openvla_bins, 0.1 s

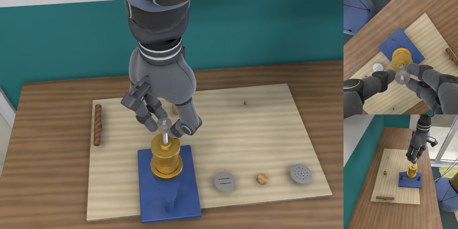R -11 16 601, 2 59 81, -79 -48 37, 18, tips 0 -21 176, 15 19 178, -15 20 178. Camera 1551, -1 -59 -81

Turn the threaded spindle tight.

128 127 129 127 108 100 38 128 127 128 128 129 128 128 129 128
